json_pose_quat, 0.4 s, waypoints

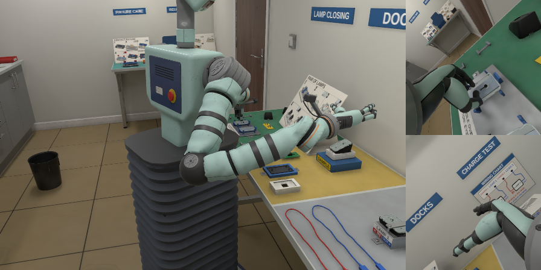R 229 -513 362, 86 51 5, 51 -86 5, 81, tips 13 -10 103, 18 89 104, 3 90 105. L 506 288 32, 7 -8 -99, -35 -94 5, 4, tips 14 -27 91, 15 -51 92, 5 -36 62. Base. Camera -588 -999 652, 51 77 -38, 83 -56 -4
{"right": {"position": [0.229, -0.513, 0.362], "rotation": [0.176, -0.661, -0.199, -0.702], "gripper": 0.081, "thumb": [0.013, -0.010, 0.103], "index": [0.018, 0.089, 0.104], "middle": [0.003, 0.090, 0.105]}, "left": {"position": [0.506, 0.288, 0.032], "rotation": [0.031, 0.983, -0.175, 0.042], "gripper": 0.004, "thumb": [0.014, -0.027, 0.091], "index": [0.015, -0.051, 0.092], "middle": [0.005, -0.036, 0.062]}, "base": [0.000, 0.000, 0.000]}

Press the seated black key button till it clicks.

{"right": {"rotation": [0.174, -0.661, -0.199, -0.702]}, "left": {"position": [0.508, 0.286, 0.032], "rotation": [0.029, 0.984, -0.171, 0.037], "gripper": 0.002, "thumb": [0.014, -0.030, 0.091], "index": [0.015, -0.049, 0.092]}}
